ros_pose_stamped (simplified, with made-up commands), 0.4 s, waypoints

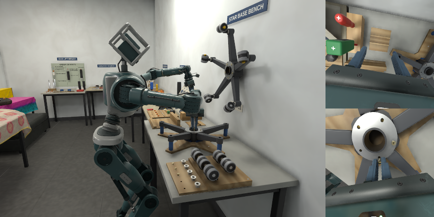R 453 -73 103, 1 0 -100, 96 -29 1, 10. L 569 320 250, 27 -1 -96, -5 -100 0, 66. Base. Camera 53 -1190 500, 17 96 -23, 99 -17 0
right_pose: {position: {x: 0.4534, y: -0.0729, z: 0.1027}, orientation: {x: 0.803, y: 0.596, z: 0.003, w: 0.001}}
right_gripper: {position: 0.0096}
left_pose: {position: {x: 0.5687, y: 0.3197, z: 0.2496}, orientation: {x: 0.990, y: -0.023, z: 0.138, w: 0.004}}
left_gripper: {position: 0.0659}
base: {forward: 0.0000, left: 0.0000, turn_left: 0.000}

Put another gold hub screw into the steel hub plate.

right_pose: {position: {x: 0.4534, y: -0.0718, z: 0.0945}, orientation: {x: 0.803, y: 0.596, z: 0.003, w: 0.001}}
right_gripper: {position: 0.0000}
left_pose: {position: {x: 0.5686, y: 0.3197, z: 0.2496}, orientation: {x: 0.990, y: -0.023, z: 0.138, w: 0.004}}
